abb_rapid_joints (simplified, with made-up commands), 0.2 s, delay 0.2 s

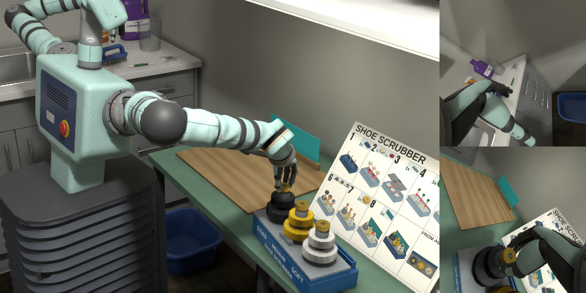R joints 89 138 -102 122 132 -41 -21, 321 -495 172, 0 0 -100, 96 29 0, 28, tips 13 17 105, 18 58 106, 4 57 105. L joints 112 120 -78 126 119 -110 103, 380 450 342, 0 0 -100, -76 -64 0, 81, tips 13 10 103, 18 -89 104, 3 -90 105. Torso joints 219. Base. Camera -543 -1285 862, 57 69 -45, 78 -63 2
T_ROB_R: MoveAbsJ [88.6,138.0,-102.2,121.6,132.1,-41.3,-21.2], v10, fine, tool0;
T_ROB_R: g_MoveTo 27.7;
T_ROB_R: Set_thumb [12.7,17.3,104.6];
T_ROB_R: Set_index [18.1,57.9,105.7];
T_ROB_R: Set_middle [3.7,57.4,105.2];
T_ROB_L: MoveAbsJ [111.8,120.4,-78.0,125.6,118.9,-110.2,103.3], v10, fine, tool0;
T_ROB_L: g_MoveTo 80.6;
T_ROB_L: Set_thumb [12.7,10.3,103.3];
T_ROB_L: Set_index [17.8,-89.0,104.3];
T_ROB_L: Set_middle [3.4,-89.5,105.2];
Set_torso [219.2];
Set_base [0.0,0.0,0.0];

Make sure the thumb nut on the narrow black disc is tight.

T_ROB_R: MoveAbsJ [76.5,139.0,-94.4,127.6,112.0,-30.5,7.3], v300, fine, tool0;
T_ROB_R: g_MoveTo 6.0;
T_ROB_R: Set_thumb [17.3,57.7,86.4];
T_ROB_R: Set_index [16.9,31.1,94.4];
T_ROB_R: Set_middle [3.7,44.3,99.3];
T_ROB_L: MoveAbsJ [111.7,120.3,-78.1,125.7,118.8,-110.0,103.4], v10, fine, tool0;
Set_base [-0.1,0.0,0.0];
